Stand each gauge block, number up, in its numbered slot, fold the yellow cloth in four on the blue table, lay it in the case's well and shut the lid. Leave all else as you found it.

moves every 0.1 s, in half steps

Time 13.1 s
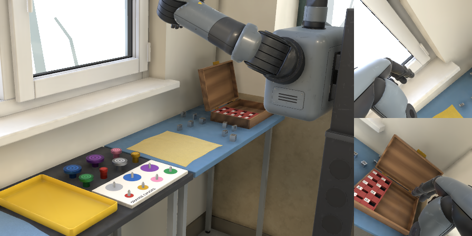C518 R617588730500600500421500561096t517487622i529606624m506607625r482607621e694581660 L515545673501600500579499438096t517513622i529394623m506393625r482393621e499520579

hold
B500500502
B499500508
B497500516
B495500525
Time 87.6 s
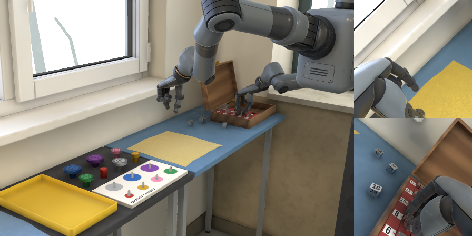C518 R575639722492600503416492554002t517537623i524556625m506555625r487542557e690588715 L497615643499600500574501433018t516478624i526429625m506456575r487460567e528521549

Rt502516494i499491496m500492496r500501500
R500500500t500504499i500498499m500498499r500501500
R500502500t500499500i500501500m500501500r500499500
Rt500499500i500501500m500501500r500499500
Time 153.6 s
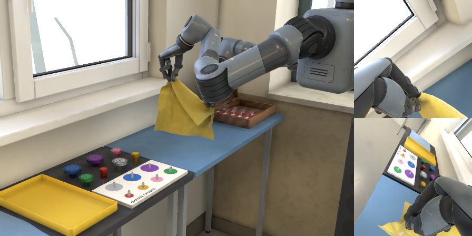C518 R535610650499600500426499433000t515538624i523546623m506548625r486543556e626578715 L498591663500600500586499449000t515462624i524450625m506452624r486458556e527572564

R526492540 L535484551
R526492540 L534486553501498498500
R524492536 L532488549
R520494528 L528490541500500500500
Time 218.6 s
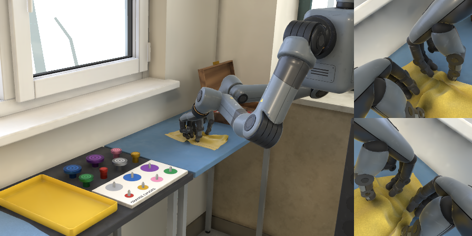C518 R528650683494599486403498523024t517524624i525564625m506566624r487540566e644602698 L520650665509599512567503426022t517475624i525438625m506435625r487459567e563604557

Rt500506499i499495500m500496500 Lt500494500i499507500m500505500
Rt500504500m500496500 Lt500494500i499507500m500506500
Rt500503500i500496500m500496501 Lt500493499i499507499m500506499
Rt500504500i499494500 Lt500493500i499507499m500506500
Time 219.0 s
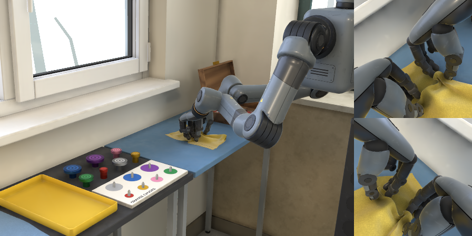C518 R528650683494599487403497523014t517530623i525559625m506561624r487540566e644602698 L520650665509599513567503426009t517469624i524446625m506441625r487459567e563604557

Rt500504500m500496501 Lt500493500i499506499m500505500
Rt500504500i499494499m500496500 Lt500494500m500505500
Rt500504500i499493499m500496500 L498510499498500499500t500492499m500506499
Rt500505500m500496500 Lt500496499m500506499
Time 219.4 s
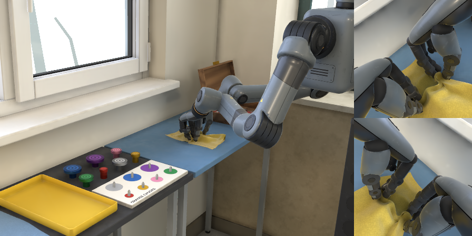C518 R528650683494599487403497523005t517534624i524554625m506556624r487540566e644602698 L520650665509599513567503426002t517466625i524450625m506445625r487459567e563604557

Rt500505500i499494499m500496501 L498510499t500494498m500502499
Rt500506500i500496499m500496501 Lt502479493i499510496m500508496r500500498
Rt500501499i500498499m500496500 Lt504465484i499517492m500514491r500500497
Rm500495500 Lt507456476i498523488m500519488
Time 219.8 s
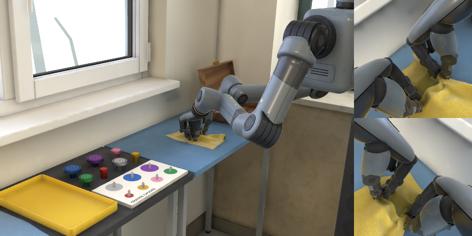C518 R528649683494599487403497523000t517535625i524551625m506551624r487540566e644602698 L520650665509599512567503426000t516464624i524450625m506447624r487459565e563604557

Rt501511497i499494498m500498499 Lr500500497
Rt503526491i499487495m500493496r500501498 Lr500500497
Rt505539481i498480490m500487491r500500497 Lr500500497
R501508503t506542477i498476488m500486490r500500497 L498506499r500500497
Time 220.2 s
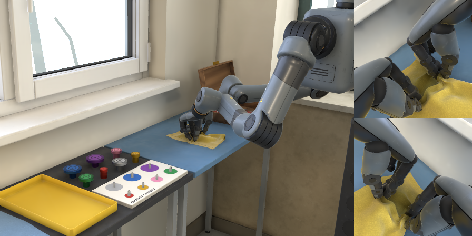C518 R528650683494599486403497523000t516538624i524551625m506545621r487540565e644602698 L520650665509599512567503426000t516463624i524449625m506448624r487459561e563604557

R502494504500502500500m500489492r500500497 L498492499500500500500
R502476504501502503500m500490493r500500497 L499474497502498501500r500499497e494492491
R502464504t507537481i498477489m500491494r500500497 L499462497m500516490
R502464501501502503500t505530486i498480491m500494496r500500497 L499462497501498503500t507459477r500499498
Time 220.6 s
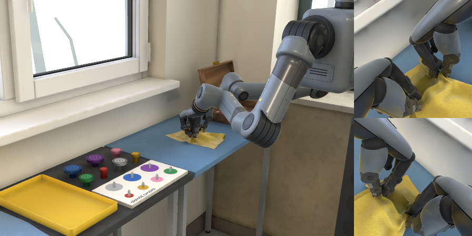C518 R528646683493599487403496524000t515539623i524552625m506544621r487540561e645602698 L520647665509599513568504427000t516462624i524449625m506449623r487459558e562602555

R501478498t504523490i499484493m500497498 L498478499r500499499
R502494501t503519493i499485494m500498499r500501497 L500494500r500499499
Ri499485494
R500500500
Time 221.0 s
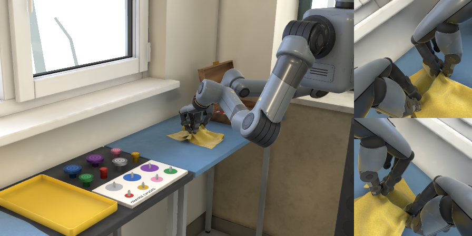C518 R529643684492599487403495525000t516539623i524553626m506546622r487541557e645602699 L520643665508599513568504427000t516462624i524449625m506449623r486457557e562602555

Rr500501499
hold
Rr500502499
R499496502 L500496500
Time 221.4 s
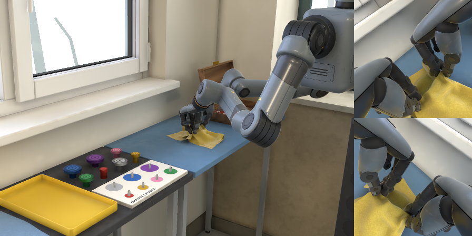C518 R529642683492599487403495525000t516540623i524553626m506546622r486543556e645602699 L520643665508599513568504427000t516462624i524449625m506449623r486457557e562602555

R498480503 L499480504
R497460508 L496460509500502500500
R495440514 L494438515
R491426516 L494426520500502500500
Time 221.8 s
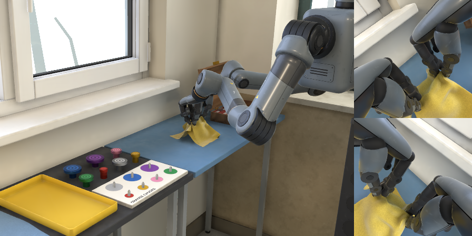C518 R528632685492599487403495525000t516540623i524553626m506546622r486543556e644600701 L519632667508599513568505426000t516462624i524449625m506449623r486457557e559601557

R491424520500500500500 L493422524
R489428526e481476528 L490428529500502500500
R487436537500502500500e481474528 L487436537500502500500
R486444541500504500500e480474522 L485444543500504500500
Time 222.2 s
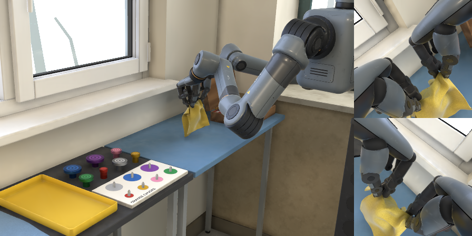C518 R525617692491599487404495526000t516540623i524553626m506546622r486543556e640595706 L517617674508599513566505425000t516462624i524449625m506449623r486457557e551599565

R488456538 L486456541
R491470530500502500500 L488468531500502500500
R494484515 L494482515
hold
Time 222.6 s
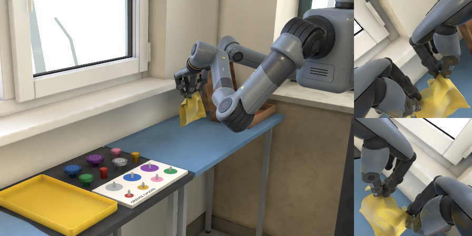C518 R523611697491599487404495527000t516540623i524553626m506546622r486543556e637592709 L514612680508599513565504424000t516462624i524449625m506449623r486457557e546597573

R500498500
hold
R500500500
hold
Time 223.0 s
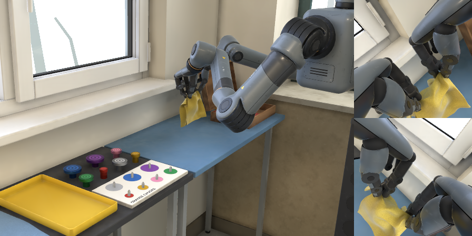C518 R523611697491599487404495527000t516540623i524553626m506546622r486543556e637592709 L514612680508599513565505424000t516462624i524449625m506449623r486457557e546597573

hold
hold
hold
hold
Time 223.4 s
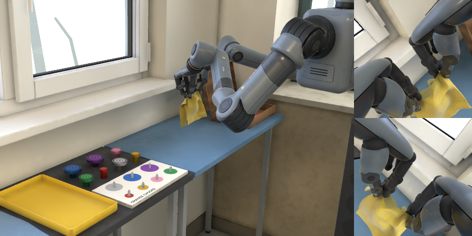C518 R523611697491599487404495527000t516540623i524553626m506546622r486543556e637592709 L514612680508599513565505424000t516462624i524449625m506449623r486457557e546597573

hold
hold
hold
hold
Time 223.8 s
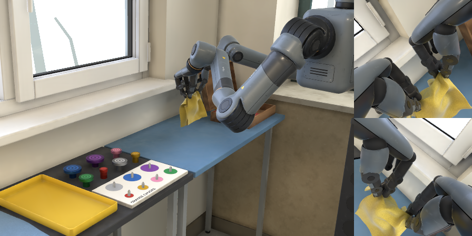C518 R523611697491599487404495527000t516540623i524553626m506546622r486543556e637592709 L514612680508599513565505424000t516462624i524449625m506449623r486457557e546597573

hold
hold
hold
hold
R492502519 L491502520
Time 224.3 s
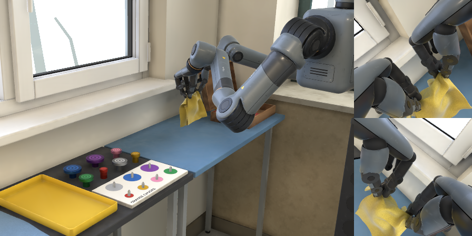C518 R523611697491599487404495527000t516540623i524553626m506546622r486543556e637592709 L514612680508599513565505424000t516462624i524449625m506449623r486457557e546597573

R480506540500502500500 L480504540500502500500
R473510554 L473508554
R473514557500502500500 L472512558500502500500
R484520545t504521492i499484494m500496498 L483520546
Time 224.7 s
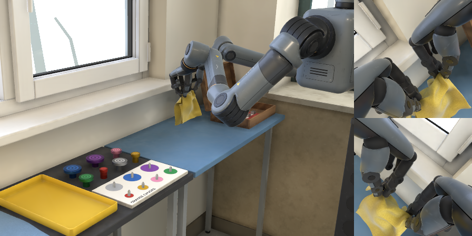C518 R518613708491599487404495528000t516540623i524553626m506546622r486543556e634589710 L509613691509599513564504423000t516462624i524449625m506449623r486457557e542595583

R500530524t504525489i498482492m500494497 L498528528502502501500
R519532501502502504500 L516534501505500503500
R533534484504502505500t503520492i499485494m500497498 L533536484505500506500
R543532474504500508500 L543532474504500508500
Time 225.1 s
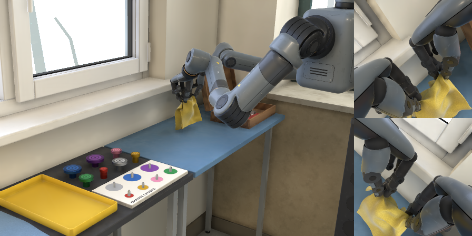C518 R520619710489599488405493529000t516540623i524553626m506546622r486543556e638592709 L511620693507599514564506423000t516462624i524449625m506449623r486457557e546598582

R548530470506500509500 L546530469506500509500
R549530468506500509500t504521492i499484494m500496498 L550532466506500509500
R549530468506500509500t504525489i498481492m500494497 L550530466506500509500
R550530466506500509500t503519492i499485494m500497498 L550530466506500509500e540514450
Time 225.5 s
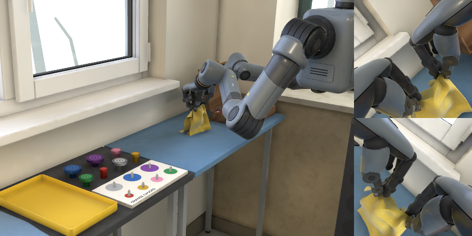C518 R530626704483598492405486529000t516539624i524553626m506546622r486543556e652600706 L521626687501598518563514423000t516462624i524449625m506449623r486457557e555603571

R550530466506500509500t504523490i499483493m500495497 L550530466507500507500
R549532468506500509500m500496498 L552534468506500509500
R547536467506500509500t504521491i499484493 L549536468506500509500
R543538469508500510500t504525489i498482492m500494497 L545538470508500510500
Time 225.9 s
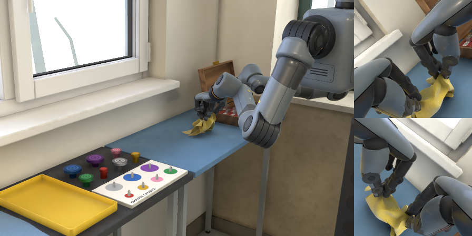C518 R541633696476597497407478528000t516540623i524553626m506546622r486543556e665605699 L532633679494597523562522425000t516462624i524449625m506449623r486457557e565606561

R541538472508500510500t503519492i499485494m500497498 L543538474508500510500
R539536476508500510500t504521492i499484494m500496498e553512466 L539536476506500512500
R536534476508500510500t503520492e549510464 L536536476506500512500
R535532478506500509500t503519492m500497498 L536534476506500509500
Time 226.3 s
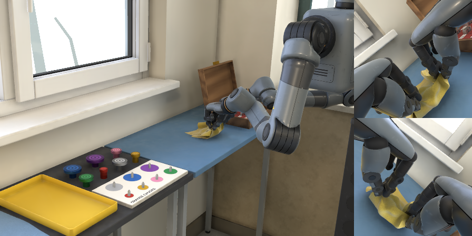C518 R550642690467594503409468526000t516539624i524552625m506546622r486543556e677608691 L541642673484594529559532426000t515461624i524450625m506449623r486457557e578607553

R533530477505500511500i499485494 L535530478506500509500
R532526478505500511500 L532526478506500509500
R530520482506500509500 L528520480507502507500
R517512490 L518512488504502505500
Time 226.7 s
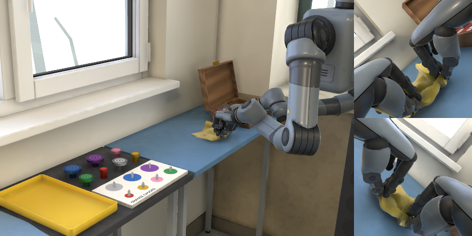C518 R557647685460592507412460524000t515538624i524551625m506546621r486543556e686609680 L548647668479592534557540428000t515461624i524450625m506449623r486457557e590606548

R505506496 L505506496
hold
hold
hold
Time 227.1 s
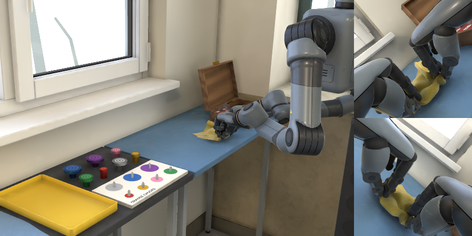C518 R558648685460591507412459524000t515538624i524551625m506546621r486543556e687610679 L549648668478591534556540428000t515461623i524451625m506449623r486457557e592606547

hold
hold
L500500500
R497496501 L499498502
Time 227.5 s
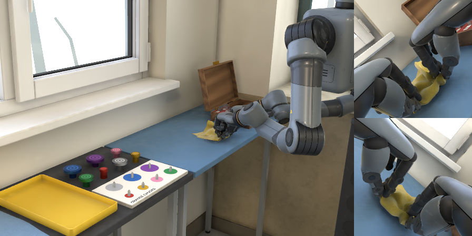C518 R558648685460591507412459524000t515538624i524551625m506546621r486543556e687610679 L549648668478591534556540428000t515461623i524451625m506449623r486457557e592606547

R492482504 L492482504
R486466510502500501500 L484464509502500501500e473500503
R479450517 L476450513e464500507
R475440519501500503500 L471440517501498503500e460500512
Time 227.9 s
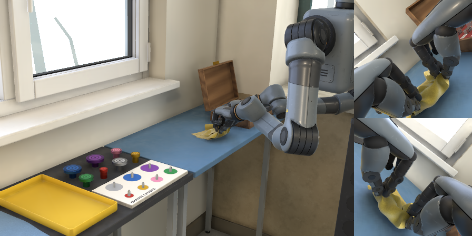C518 R555641687459591508412459524000t515538624i524551625m506546621r486543556e685609683 L546641670478591535556541428000t515461623i524451625m506449623r486457557e587606548

R471436521502502504500 L469434520502498504500e458500515
R470436523 L468434519502500504500
R463436525502500504500 L462438523502500504500
R456440528504500505500e454492541 L457442526502500504500
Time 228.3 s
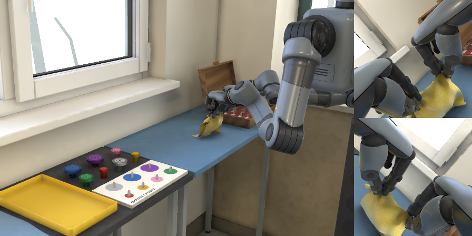C518 R548627692457590510413456524000t515538624i524551625m506546621r486543556e677608691 L538627674475590536555544429000t515461623i524451625m506449623r486457557e577606552

R451444532504500505500e451490539 L452446530504500505500
R449450535504500505500 L447448534504498505500
R447454534504500505500 L445452535504498505500
R446462536504500505500 L443460536503500507500
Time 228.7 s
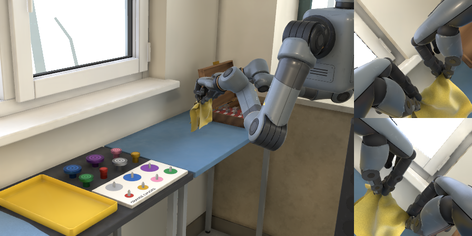C518 R536616699454588512415452522000t515538624i524551625m506546621r486543556e666606698 L527616682472588538554547430000t515461623i524451625m506449623r486457557e567606560

R442472538503500507500 L443474536504500508500
R442486538504500508500t504523491i499485494m500496498 L441486537505500506500
R442496538505500506500t505527489i499483493m500495497 L442496538505500506500
R443502536505500506500t505530486i498481492m500493496 L443502536505500506500e472492534
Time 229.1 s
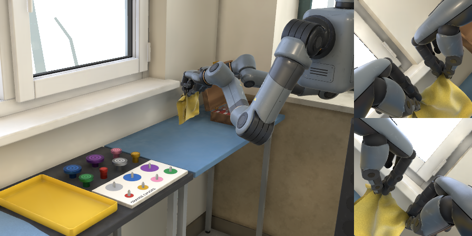C518 R525612707450586514417448521000t515538624i524551625m506545621r486543556e655603701 L515612689468586540552551431000t515461623i524451625m506449623r486457557e559605569

R452506530504500505500t506534483i498479490m500492494 L452504530504500505500
R465506522502500504500t507537481i498477489m500490494 L465502522502500504500
R482502512t507540477i498475487m500489492 L482500512
R498500503501500503500t507537480i498476488m500490494
